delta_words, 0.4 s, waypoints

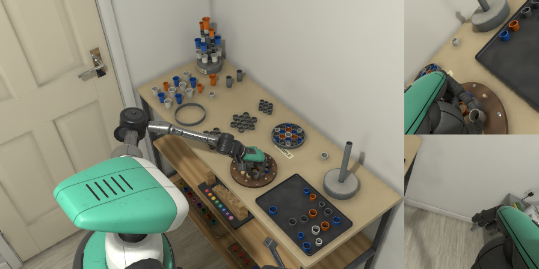R 188 1133 508, 0 100 0, 97 0 23, 96, tips 15 -12 123, 21 106 124, 4 106 125, -13 107 122, -28 104 102. L 99 1352 1105, 3 100 0, -94 3 -33, 8, tips 15 -29 124, 16 -61 125, 6 -45 65, -10 -42 58, -22 -41 52. Base. Camera 1395, -6 71 70, 100 8 0

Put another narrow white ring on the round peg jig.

R right 0 L down 1 open 4t500503500i500498500m500500500r500501501l501501501 B500500500
